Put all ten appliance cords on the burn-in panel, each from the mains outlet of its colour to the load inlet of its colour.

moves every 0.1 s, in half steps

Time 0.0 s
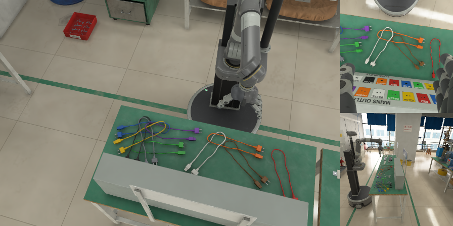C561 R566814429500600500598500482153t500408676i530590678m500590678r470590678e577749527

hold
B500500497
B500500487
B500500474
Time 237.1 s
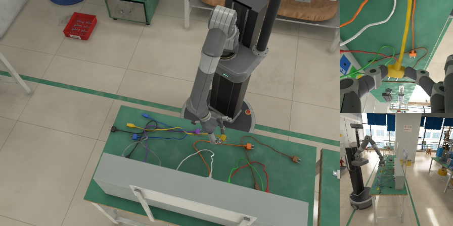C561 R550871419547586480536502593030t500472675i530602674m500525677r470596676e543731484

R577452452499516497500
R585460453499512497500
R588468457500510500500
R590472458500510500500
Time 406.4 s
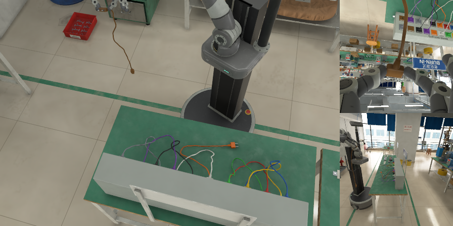C561 R415744525493562422600499491031t500470676i530593676m500524678r470594676e514720560

hold
hold
hold
hold
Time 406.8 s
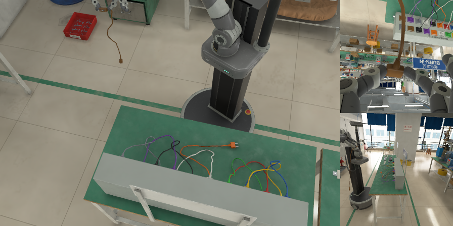C561 R415744525493562422600499491031t500470676i530593676m500524678r470594676e514720560

hold
hold
hold
hold
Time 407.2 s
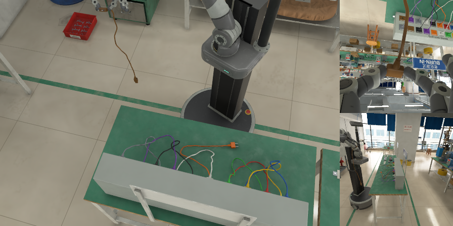C561 R415744525493562422600499491031t500470676i530593676m500524678r470594676e514720560

hold
hold
hold
hold
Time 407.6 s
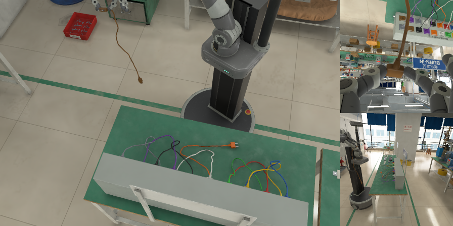C561 R415744525493562422600499491031t500470676i530593676m500524678r470594676e514720560

hold
hold
hold
hold
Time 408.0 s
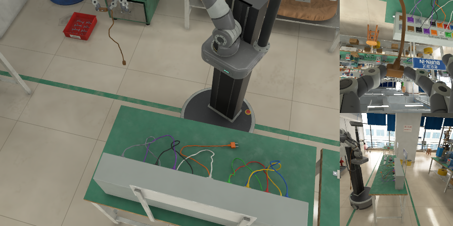C561 R415744525493562422600499491031t500470676i530593676m500524678r470594676e514720560

hold
hold
hold
hold
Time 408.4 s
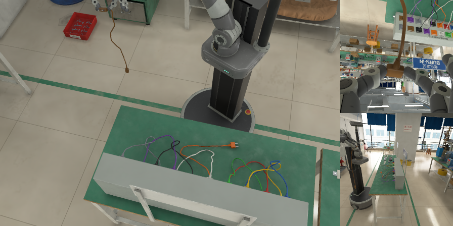C561 R415744525493562422600499491031t500470676i530593676m500524678r470594676e514720560

hold
hold
hold
hold
